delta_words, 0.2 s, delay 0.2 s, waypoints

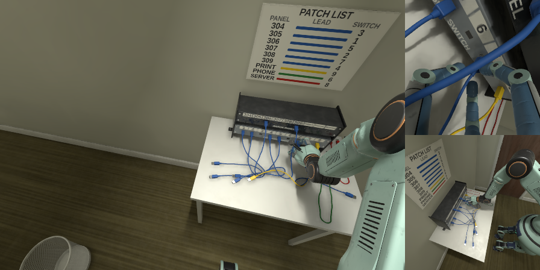R 453 679 462, 21 57 80, 91 -41 6, 24, tips 0 -20 147, 17 10 146, -18 10 147. Base. Camera 758, 0 79 62, 100 0 0

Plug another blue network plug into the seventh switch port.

R right 2 up 2 away 1 tipaway 0 close 2t500505500i498499500m504498500 B500500500
